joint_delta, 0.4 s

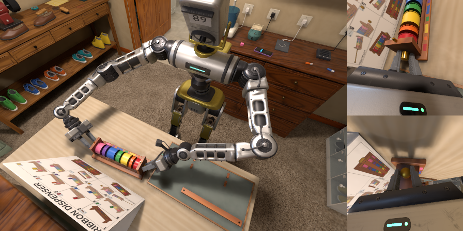R joints 62 48 -64 42 -58 81 60, 550 -339 48, 15 72 -67, -95 -9 -30, 27. L joints 72 29 -99 95 -144 24 -3, 519 -43 51, 49 -66 -57, -80 -8 -60, 21. Torso joints 446. Base. Camera 688 178 799, -53 -27 -81, -47 88 1

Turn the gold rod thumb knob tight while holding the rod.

R535456476419481558524492 L415510574518360526495491 B500500500
